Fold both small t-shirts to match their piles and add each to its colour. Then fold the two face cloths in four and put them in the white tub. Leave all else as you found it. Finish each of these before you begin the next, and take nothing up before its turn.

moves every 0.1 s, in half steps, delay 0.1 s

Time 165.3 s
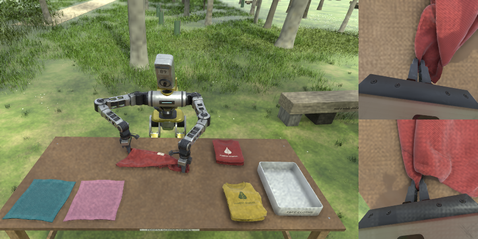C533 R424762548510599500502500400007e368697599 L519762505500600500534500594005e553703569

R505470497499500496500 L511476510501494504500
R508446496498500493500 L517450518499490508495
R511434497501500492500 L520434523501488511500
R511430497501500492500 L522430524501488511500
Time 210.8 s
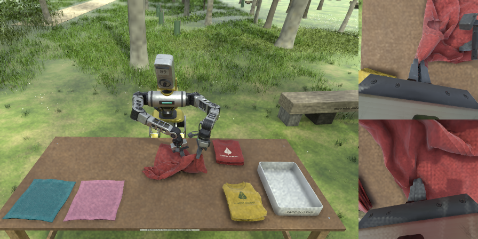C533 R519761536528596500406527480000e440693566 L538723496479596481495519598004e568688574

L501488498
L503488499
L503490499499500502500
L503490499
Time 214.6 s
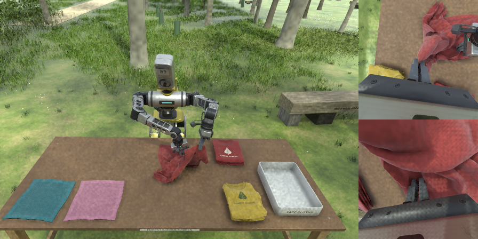C533 R519761537527596501406527480005e440693566 L540707495477594476495524597004e565681575

R490440499 L502524501
R484420499500500500509 L503528503502500501500
R470420494497496501500 L503536505503502499500
R459426489496490501506 L503540505504502499500
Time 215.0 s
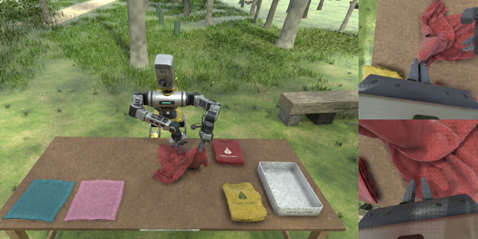C533 R515746536527596501406527479016e436685567 L540713496476594477495522597004e568684575

R449436481493480502500 L504538506504500499500
R445444474491470503506 L504536506
R445456469488466504500 L505530504503500499500
R445462467488466504504 L505528504503500497500
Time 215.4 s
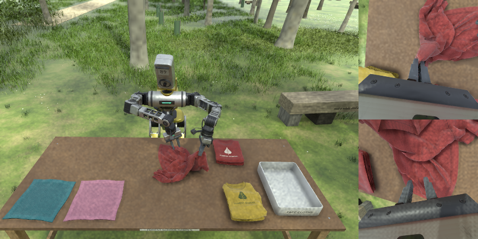C533 R504734531525597499411523460028e428680568 L542720497477595480495520598004e571688576

R447470468488466504500 L503524503e508502502
R452474467488466504504 L504524506503500499500
R454480468488464504500 L504524506503500499500
R454484466488464504504 L505526504
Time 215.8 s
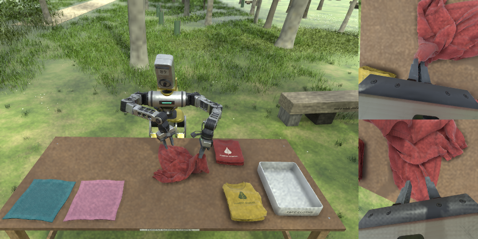C533 R492728524523597496426515434040e423679569 L542726498479596482496518598004e573689576

R458490467488466504500 L503526503503500499500
R463492467488466504503 L504528506
R467496466488466504500 L504528506503500499500
R468500464487464506503 L507530504
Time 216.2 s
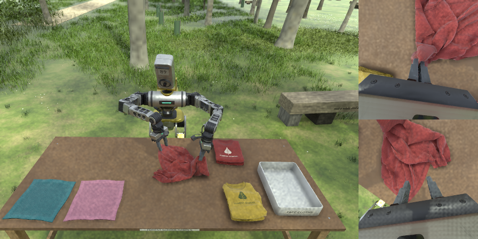C533 R484726516521598493445506417046e420680569 L543732499479596483496516599004e574691577

R469502465487464506500 L505532504502500501500
R471504465490466505500 L504532506
R472504463490466505500 L504530506502500501500
R476506463490464505503 L506532506
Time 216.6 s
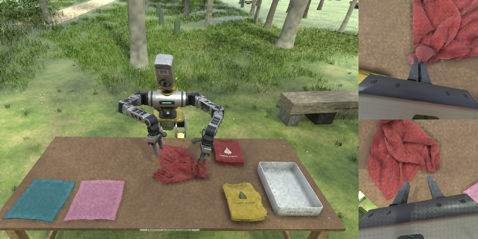C533 R478727509519598490468497405049e420682568 L544739500479596484496515599004e577695577

R481508462488464504500 L504532506503502499500
R483510463488466504500 L504530506
R487508470490474505500 L503524503502500501500
R492506479494482504500 L503516503
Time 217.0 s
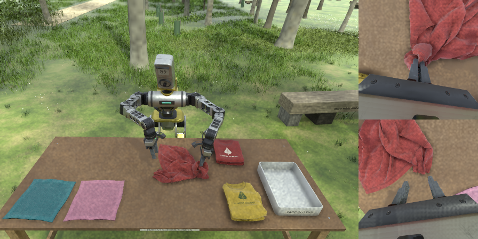C533 R475729502518598488488490401049e423684567 L545744501479597486496514599004e578697578

R497504489497490503500
hold
L500500500
hold
hold
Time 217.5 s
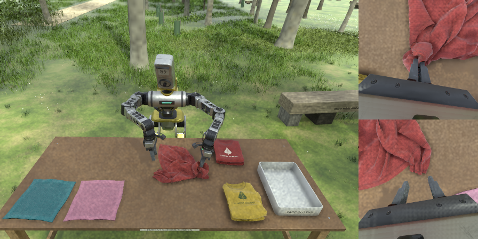C533 R474729501517598487493488401049e424685567 L546745501479597486496514599004e578698578

L496500501 B501500502
R504500499 L491500503500502500500 B503500506
R513500500500498500500 L489500507 B505500510
R519500500500496500500 L488502511500502500500 B507500513
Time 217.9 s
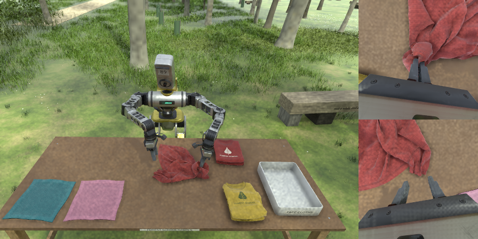C533 R478729500518598487494488401049e427685565 L546745502479597486496514599004e580698578

R519500500500496500500 L481500513500504500500 B509500516
R517500499500496500500 L475500513500506500500 B511500519
R513500500 L469500511500506500500 B512500521
R513500500500498500500 L465500510502506501500 B512500522
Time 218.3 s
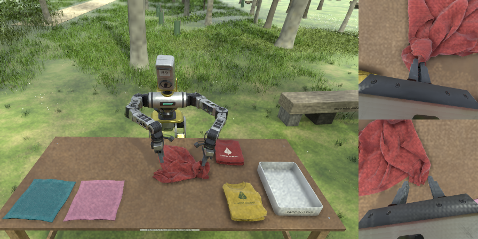C533 R491729495519598489503488401049e435685558 L550745504480597485493514599004e584698580

R506500500 L461500508502506501500 B512501522
L458500505500508500500 B512501520
R498500499 L459500503500508500500 B511500518
R494500498 L460500501500508500500 B509500516
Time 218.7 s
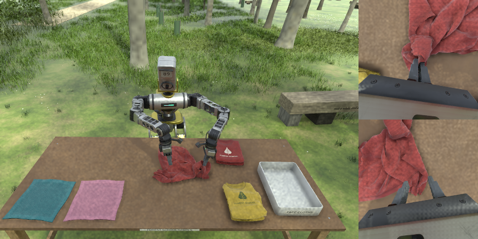C533 R501729491519598490509488401049e443685550 L550745503480597485493513599004e587698579

R490500499500502500500 L463500498500506500500 B507500513
R487500500 L470500496500506500500 B505500510
R484500499500504500500 L477500494
R482498498 L481500494500504500500
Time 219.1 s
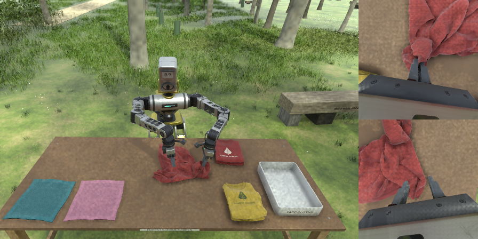C533 R503729489519598491510489401049e443685546 L548745503480597486494513599004e586698577

R484498499500504500500 L483500494500504500500
R488500498 L487500496
R494502498
hold
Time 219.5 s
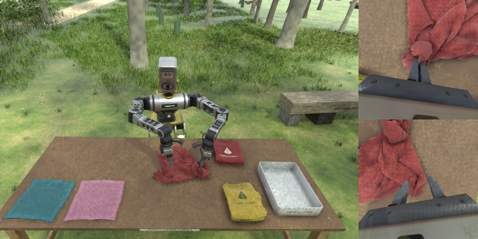C533 R500729489519598490508488401049e440685546 L545745502479597486496513599004e584698576

hold
R497512495500496500500 L500500500
R494526492499490502497
R492544487499486502500
R492552485499484502500
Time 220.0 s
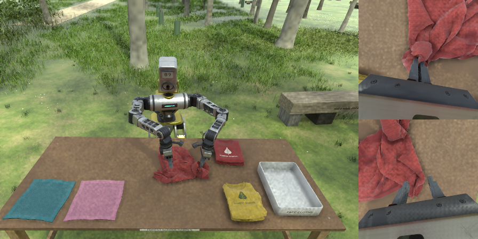C533 R499733487519598491513488402046e441688545 L545745502479597486496513599004e584698576

R492558485500484500500
R494558487500486500500
R495560490500490500500
R500560494500494500497
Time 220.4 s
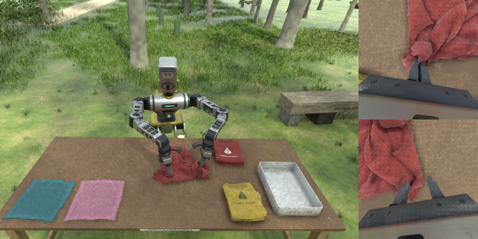C533 R498745484519598493524489404046e442695544 L545745502479597486496513599004e584698576

R502560494502498501497
R504556495
R503546499502500501500
R502532501
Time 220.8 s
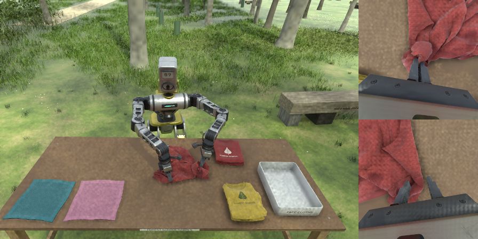C533 R498757483519598495525490404043e445701544 L545745502479597486496513599004e584698576

R503516499
hold
R500500500
hold
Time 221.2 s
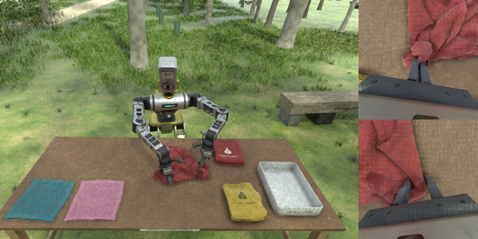C533 R499760483519598495525490404043e445702544 L545745502479597486496513599004e584698576

hold
R500498500500500500486
hold
R500500500
